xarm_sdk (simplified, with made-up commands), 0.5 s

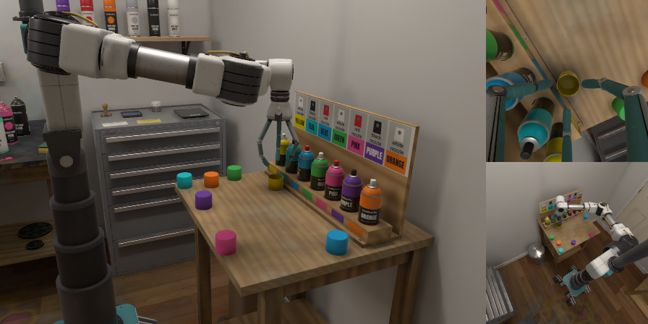R 632 -79 946, -1 0 -100, -49 87 0, 59, tips 0 -37 200, 31 18 199, -31 18 200. Base. Camera 50 -1131 1364, 38 87 -33, 92 -40 1
arm.set_servo_cartesian([631.5, -78.7, 946.1, 179.9, -0.4, -150.4])
arm.set_gripper_position(289)
arm.move_thumb(0.0, -36.8, 199.5)
arm.move_index(31.0, 17.8, 199.5)
arm.move_middle(-31.1, 17.9, 199.5)
base.move(0.0, 0.0, 0.0)

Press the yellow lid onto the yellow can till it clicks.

arm.set_servo_cartesian([630.6, -75.7, 914.9, 180.0, -0.1, -150.4])
arm.set_gripper_position(299)
arm.move_thumb(0.0, -37.7, 199.5)
arm.move_index(31.9, 18.3, 199.5)
arm.move_middle(-32.1, 18.5, 199.6)
